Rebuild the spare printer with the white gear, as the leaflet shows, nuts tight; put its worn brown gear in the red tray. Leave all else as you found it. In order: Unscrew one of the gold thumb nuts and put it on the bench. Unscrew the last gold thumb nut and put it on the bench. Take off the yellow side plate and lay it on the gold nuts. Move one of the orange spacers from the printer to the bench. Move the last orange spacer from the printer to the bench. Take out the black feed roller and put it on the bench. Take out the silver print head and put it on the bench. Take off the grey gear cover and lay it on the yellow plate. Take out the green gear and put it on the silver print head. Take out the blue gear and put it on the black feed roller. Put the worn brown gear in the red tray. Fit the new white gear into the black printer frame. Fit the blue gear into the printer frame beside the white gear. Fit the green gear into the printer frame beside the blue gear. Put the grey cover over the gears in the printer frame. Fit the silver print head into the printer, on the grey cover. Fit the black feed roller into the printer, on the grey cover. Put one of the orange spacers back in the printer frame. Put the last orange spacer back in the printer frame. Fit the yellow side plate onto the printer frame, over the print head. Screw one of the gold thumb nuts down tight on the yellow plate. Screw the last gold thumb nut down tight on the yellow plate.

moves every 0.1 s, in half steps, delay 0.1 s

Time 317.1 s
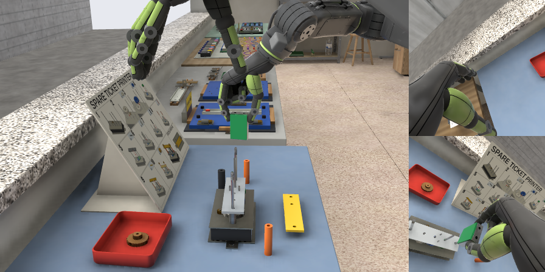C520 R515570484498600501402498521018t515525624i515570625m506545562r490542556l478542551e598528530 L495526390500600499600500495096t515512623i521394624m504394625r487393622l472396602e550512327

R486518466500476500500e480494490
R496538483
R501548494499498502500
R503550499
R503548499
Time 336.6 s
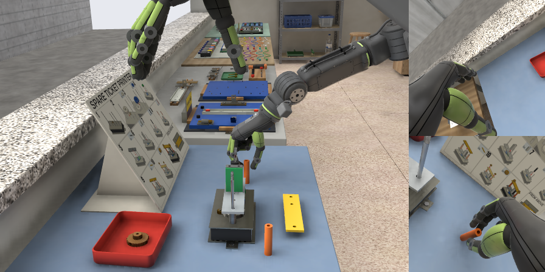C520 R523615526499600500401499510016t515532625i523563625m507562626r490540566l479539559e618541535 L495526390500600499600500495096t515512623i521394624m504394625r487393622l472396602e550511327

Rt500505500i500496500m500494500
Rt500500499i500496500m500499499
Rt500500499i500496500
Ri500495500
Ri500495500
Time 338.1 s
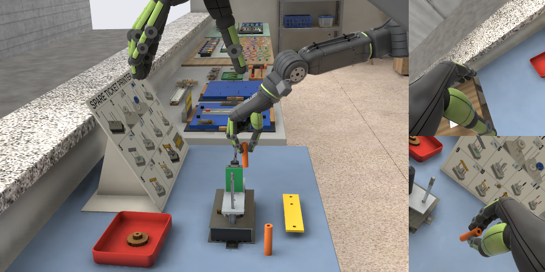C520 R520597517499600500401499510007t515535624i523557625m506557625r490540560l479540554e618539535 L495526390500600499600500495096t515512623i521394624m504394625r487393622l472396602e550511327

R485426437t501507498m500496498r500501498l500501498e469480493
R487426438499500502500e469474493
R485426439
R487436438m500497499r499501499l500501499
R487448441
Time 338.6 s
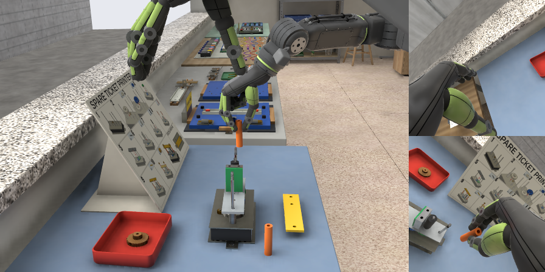C520 R517579502498600500401498510007t515535624i523557625m506557625r490541558l479541552e611534534 L495526390500600499600500495096t515512623i521394624m504394625r487393622l472396602e550512327

R492484460
R495514481r500501499
R501518494
hold
hold
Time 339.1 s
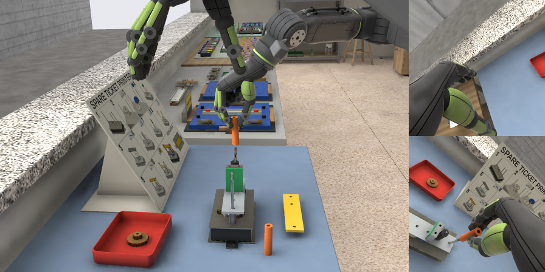C520 R514576493499600500401499510007t515535624i523557625m507557625r490542557l478542551e605531532 L495526390500600499600500495096t515512623i521394624m504394625r487393622l472396602e550512327

R502496497
hold
hold
R501502498500500504500
R504508498500500507500
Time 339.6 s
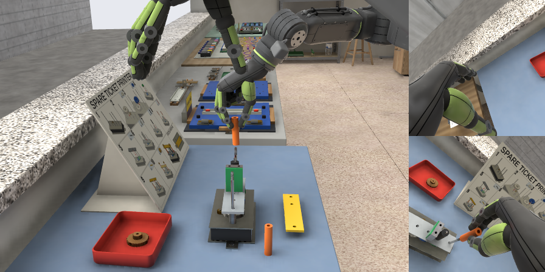C520 R514576493498600500401498510007t515535624i523557625m507557625r490542556l478542551e605532532 L495526390500600499600500495096t515512623i521394624m504394625r487393622l472396602e550512327

R504510498
R504508498
R502504497
R501500498
hold
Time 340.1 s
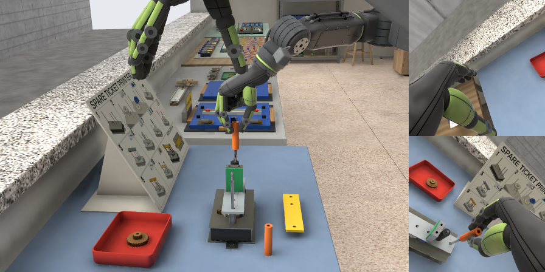C520 R514579493495600500401495510007t515535624i523557625m507557625r490542556l478542551e606533533 L495526390500600499600500495096t515512623i521394624m504394625r487393622l472396602e550512327

Rm499496498r500501500
R504500498
R504512498
R502526497
R501536498
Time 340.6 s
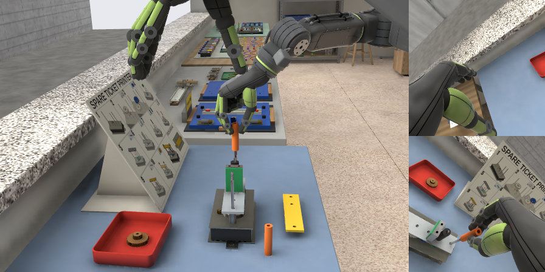C520 R514580493495600500401495510007t515535624i523557625m506556625r490543556l478542551e606533533 L495526390500600499600500495096t515512623i521394624m504394625r487393622l472396602e550512327

R501540498
R503542499
R502540497
R502538497
R501532498
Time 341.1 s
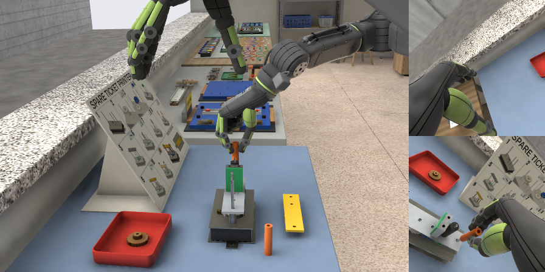C520 R514592493495600500401495510006t515535624i523557625m506556625r490543556l478542551e605536533 L495526390500600499600500495096t515512623i521394624m504394625r487393622l472396602e550512327

R503524499e492500498
R504514498
R502504497
hold
hold
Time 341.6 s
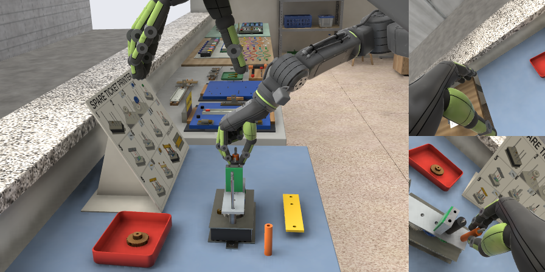C520 R514598493495600500401495511006t515535624i523557625m506556625r490543556l478542551e604536533 L495526390500600499600500495096t515512623i521394624m504394625r487393622l472396602e550511327

R501498498
Rt500505499i500497499m500497499
Rt500502500i500499500m500499500
Rt500499500i500501500m500501500
Rt500497500i500504500m500503500
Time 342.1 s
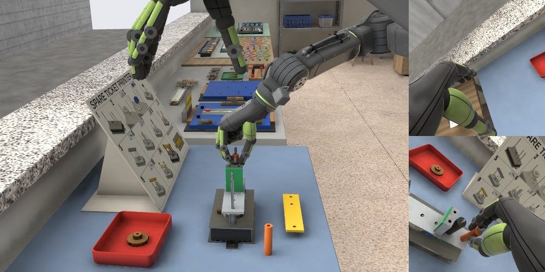C520 R514598493495600500401495510007t515534625i524557625m506557625r490543556l478542551e604536533 L495526390500600499600500495096t515512623i521394624m504394625r487393622l472396602e550511327

Rt500495500i500505500m500505500
Rt500490500i500511500m500511500r500499502l500499501
Rt500493500i500508500r500497504l501498505
Rt500496500i500505500m501506500r500498506l500499504
Rr500499504l500499503
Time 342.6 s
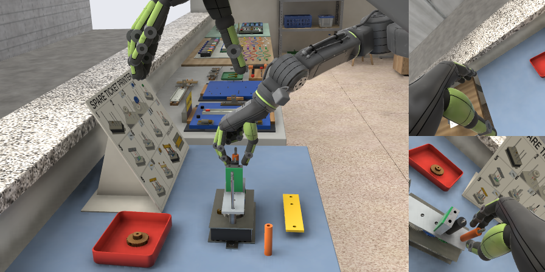C520 R514598493495600500401495510025t515526624i524567625m506566625r490542558l478540553e604536533 L495526390500600499600500495096t515512623i521394624m504394625r487393622l472396602e550511327

Rr500500502l500500502
R503494499r500500502
R503476499r500500502l500500502
R503456495r500500502
R507442476r500500502l500500502
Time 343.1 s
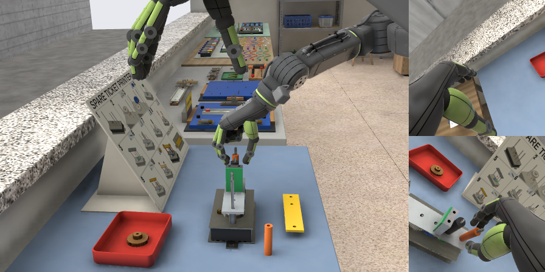C520 R514596493495600500401495511028t515525625i524568625m507568625r490541563l478540557e605536533 L495526391500600499600500495096t515512623i521394624m504394625r487393622l472396602e550511327

R511442455r500500502
R518468429501500498500l501500501
R524496407l501500501e450480479
R525510398500500496500
R525510398l500499501
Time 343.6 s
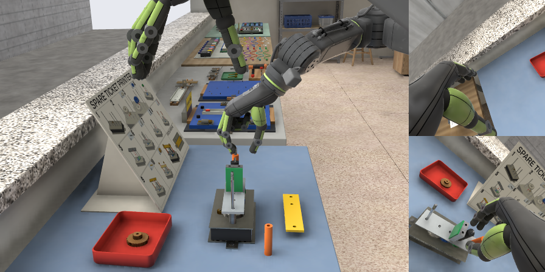C520 R518587479496600500401496511028t515525625i524568625m507568625r490541566l479540559e599532530 L495526390500600499600500495096t515512623i521394624m504394625r487393622l472396602e550512327

R528510397499500497500
R527514399499500497500
R524520407e425492450
R522528422501500498500
R515536448
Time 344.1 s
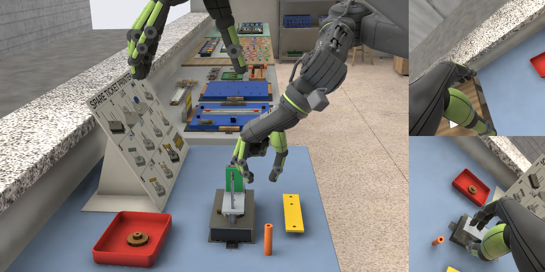C520 R525592450498600501401498511028t515525625i524568625m507568625r490541566l478539560e576529517 L495526390500600499600500495096t515512623i521394624m504394625r487393622l472396602e550512327

R508546475
R504550493498500499500
R503550499
R503544499e493522496
R501536498e493514496
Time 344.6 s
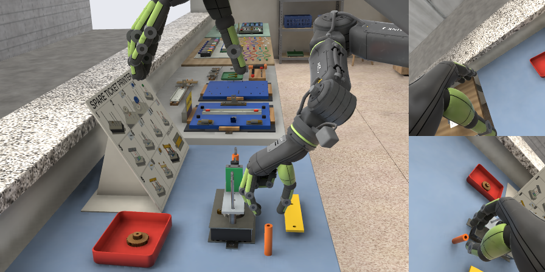C520 R526604445499600500401499511028t515525625i524568625m507568625r490541566l478539560e572536514 L495526390500600499600500495096t515512623i521394624m504394625r487393622l472396602e550512327

R501520498
R501504498
hold
hold
R502510501
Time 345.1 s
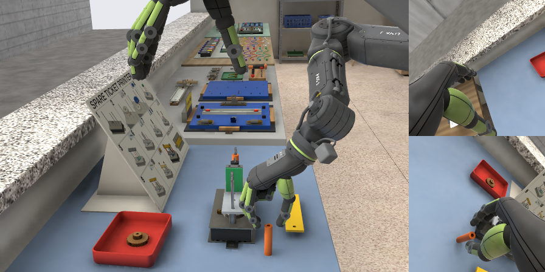C520 R526609445499600500401499511028t515525625i524568625m507568625r490541566l478539560e571538513 L495526390500600500600500495096t515512623i521394624m504394625r487393622l472396602e550512327

R503524502
R503526502
R503518499
R502508497
hold
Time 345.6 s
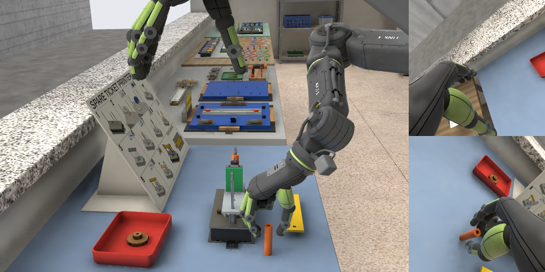C520 R526615445500600500401499511028t515525625i524568625m507568625r490541566l478539560e570541513 L495526390500600499600500495096t515512623i521394624m504394625r487393622l472396602e550512327

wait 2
Rt500506500i500495500m500495500
hold
Ri500495500
Rt500505500i500495500m500495500
Rt500505500i500495500m500495500
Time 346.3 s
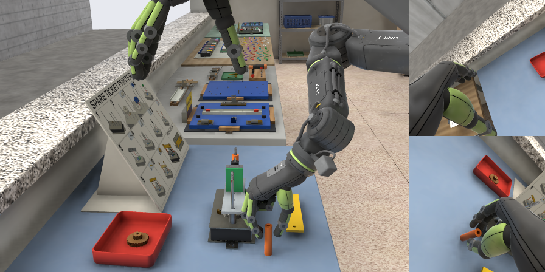C520 R526615445499600500401499511017t515531625i524563625m507563625r490541566l478539560e570541513 L495526390500600500600500495096t515512623i521394624m504394625r487393622l472396602e550512327

Rt500505500i500495500m500495500
Rt500505500i500494500m500495500
Rt500501500i500494500m500495500
Rt500503499i500498499m500499499
Rt501509497i499498498m499498498r500500499l501501499
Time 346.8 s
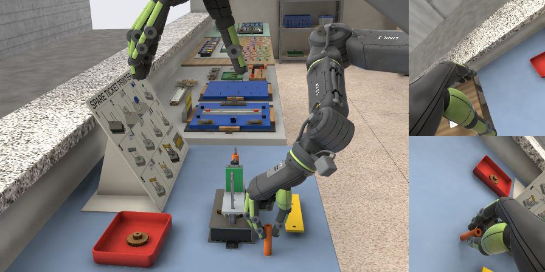C520 R526615445499600500401499511008t515534625i524557626m507557626r490541566l478539560e570541513 L495526390500600500600500495096t515512623i521394624m504394625r487393622l472396602e550512327

Rt502514495i499498498m499497498r500500497l501500497
Rt502514495i499496498m499496498
R502488501t501511496i499494498m500495498r500500497l501500497
R500468500i498493498r500500497l501500497
R494446506
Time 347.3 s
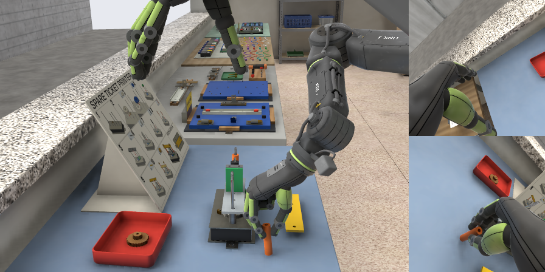C520 R526614445499600500401499511005t515538624i524558625m506558625r490540563l479539557e571541513 L495526390500600500600500495096t515512623i521394624m504394625r487393622l472396602e550512327

R486426515t501510497r500500497l500500498e515456509
R476414523502500501500r500500497l500500498e523450519
R471412529e526456516
R467412531r500501497l500501498e527460517
R466412533e525466513
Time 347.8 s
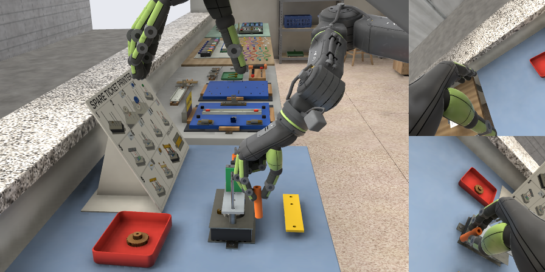C520 R521595450499600501401499511006t515537624i524557625m506558625r491540559l479539553e576530517 L495526390500600500600500495096t515512623i521394624m504394625r487393622l472396602e550512327

R464412532499500502500e523470512
R466420533501500503500e517474506
R473448525r499501499l500501499
R483490516
R491514506
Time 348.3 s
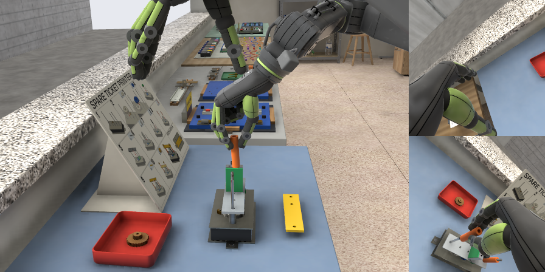C520 R512574459498600501401498511006t515537624i524557625m506558625r490541557l479540552e582523520 L495526390500600499600500495096t515512623i521394624m504394625r487393622l472396602e550512327

hold
hold
R504498498
hold
hold
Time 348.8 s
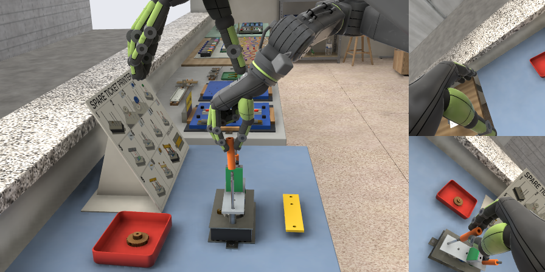C520 R510576460498600501401498511006t515537624i524557625m506558625r490542556l478541551e582524520 L495526390500600499600500495096t515512623i521394624m504394625r487393622l472396602e550512327

hold
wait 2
R505504496500500507500
R509508494500500512500
R508508495
R506508499501500503500
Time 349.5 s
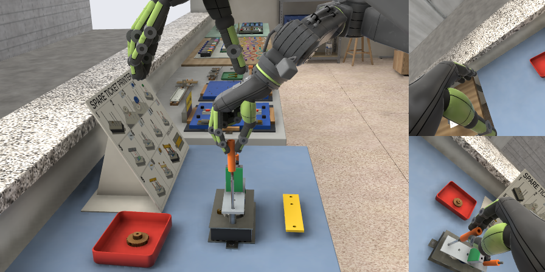C520 R511578460493600501401493511006t515537624i524557626m506558625r490542556l478541551e582525521 L495526390500600499600500495096t515512623i521394624m504394625r487393622l472396602e550512327

hold
hold
hold
R501512498
R502528497t500510497r500501499l500501500
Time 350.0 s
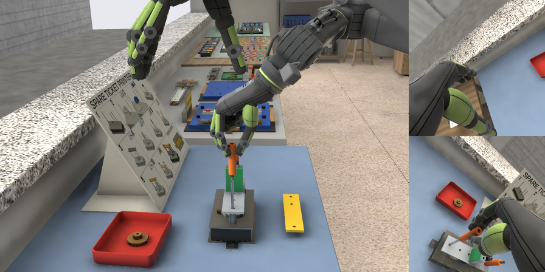C520 R511579460492600501401492511006t515537624i524557625m506558625r490542556l478541551e582526521 L495526390500600499600500495096t515512623i521394624m504394625r487393622l472396602e550512327

R502538497
R501540498
R503540499e494516499
R503540499e496510500
R504538498
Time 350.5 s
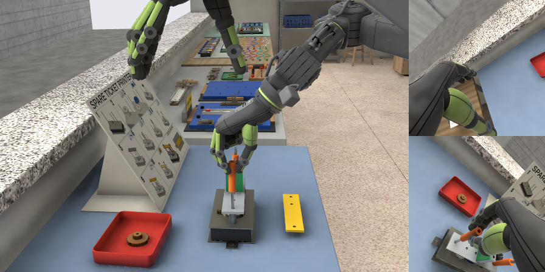C520 R511590460492600501401492511006t514537624i523557625m506558625r490543556l478542551e581530520 L495526390500600499600500495096t515512623i521394624m504394625r487393622l472396602e550512327

R502534497
R501524498
R501514498
R504506498
hold
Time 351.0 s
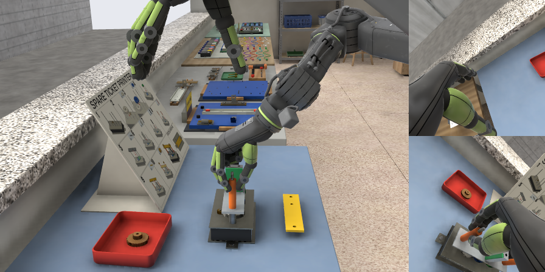C520 R511598460492600501401492511006t514537624i523557625m506558625r490543556l478542551e580533520 L495526390500600499600500495096t515512623i521394624m504394625r487393622l472396602e550512327

hold
hold
Rt501505499i500497499m500497499
Rt501500500i500500501m500499500
Rt500498500i500502500m500502500
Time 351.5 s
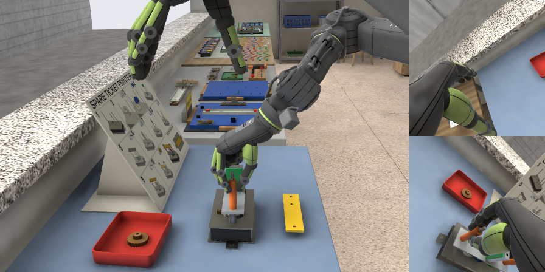C520 R511598460492600501401492511006t514536624i524557625m506558625r490543556l478542551e580533520 L495526390500600499600500495096t515512623i521394624m504394625r487393622l472396602e550512327

Rt500496500i500504500m500504500
Rt500490500i500510499m500510500r500499502l500499501
Ri500511499m500511500r500498506l501498505
R501496498t501494500i500507500m500506500r500499504l500499503
Ri500502500m500501500r500499503l501498506
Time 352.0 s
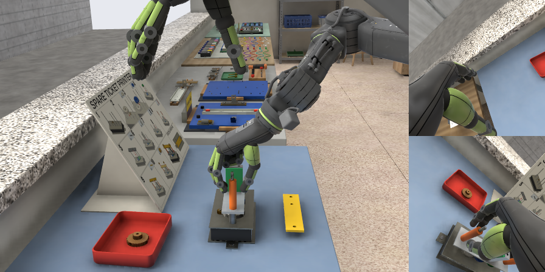C520 R511598460492600501401492511027t514526624i524569625m506569625r490541560l478540554e580533520 L495526390500600499600500495096t515512623i521394624m504394625r487393622l472396602e550512327

Rr500499505
hold
R501486498r500500504l500500502
R501468498
R504448500
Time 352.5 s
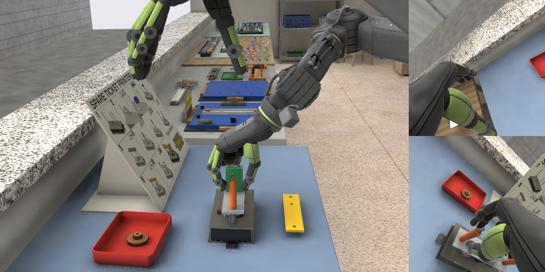C520 R511596460492600501401492511027t515526624i524568625m506568625r490540565l478539559e580533520 L495526390500600499600500495096t515512623i521394624m504394625r487393622l472396602e550512327

R508432502r500500501
R526444511e527476514
R555482529499500497500
R573516542499500494500
R578534545500500493500
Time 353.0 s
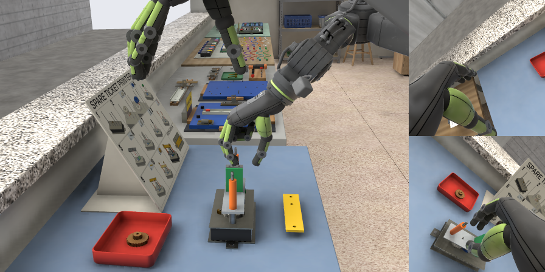C520 R519586464493600501401493511027t515526624i524568625m506568625r490540566l478539559e587529525 L495526390500600500600500495096t515512623i521394624m504394625r487393622l472396602e550512327

R577540543
R575542542500498496500
R569542537499498494500
R557546530499500494500
R540550520
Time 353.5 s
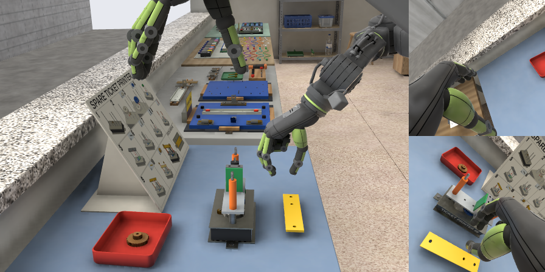C520 R539598476498600500401498510027t515526624i524568625m506568625r490540566l478539559e609537534 L495526391500600499600500495096t515512623i521394624m504394625r487393622l472396602e550512327

R520550510501500498500
R506548501
R501546498
R501542498
R503538499e480502497
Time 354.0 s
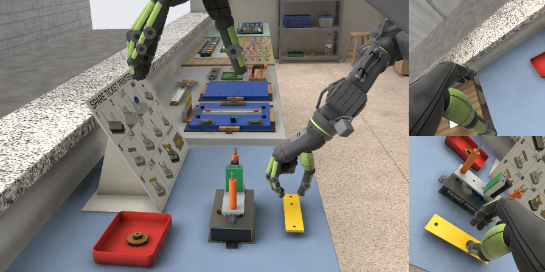C520 R542612479499600500401499510027t515526624i524568625m506568625r490540566l478539559e613541535 L495526390500600499600500495096t515512623i521394624m504394625r487393622l472396602e550512327

R504526498
R501508498
hold
R501498498
hold
Rt500489500i500510500m500510500
hold
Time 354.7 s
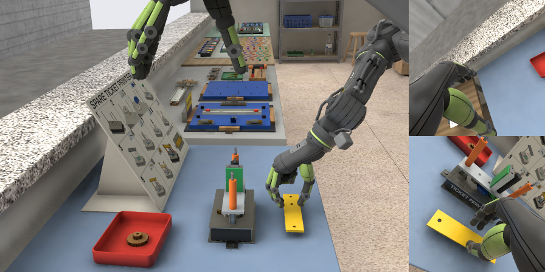C520 R542617479499600500401499510027t515526624i524568625m506568625r490540566l478539559e610542534 L495526390500600499600500495096t515512623i521394624m504394625r487393622l472396602e550512327

Rm500509500
hold
hold
hold
R504504498
R508516498500502500500
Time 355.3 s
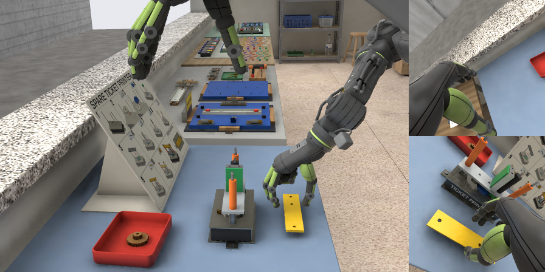C520 R542617479499600500401499510048t515515624i524578625m506579625r490540566l478539559e610542534 L495526390500600499600500495096t515512623i521394624m504394625r487393622l472396602e550512327

R508522498
R504520498
R502514497
hold
hold
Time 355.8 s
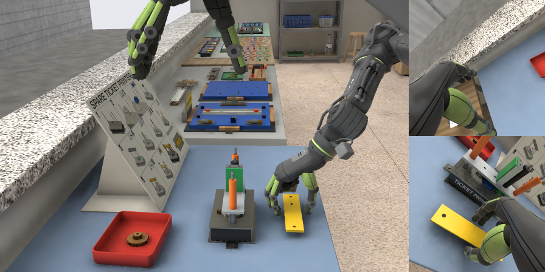C520 R543622478499600500401499511048t515515624i524578625m506579625r490540566l478539559e609543534 L495526390500600499600500495096t515512623i521394624m504394625r487393622l472396602e550512327

R503498499
hold
Rt500506500i500495500m500495500
hold
Ri500495500m500495500
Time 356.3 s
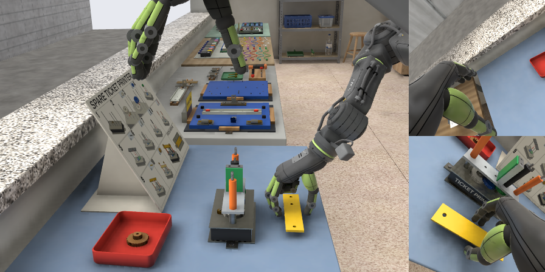C520 R544623478499600500401499511043t515518624i524576625m506576625r490540566l478539559e609543534 L495526390500600499600500495096t515512623i521394624m504394625r487393622l472396602e550512327

Rt500504500i500495500m500495500
Rt500504500i500495500m500495500
Ri500495500m500495500
Rt501500500i500499500m500499500
Rt501507499i499498500m500497499r500500499
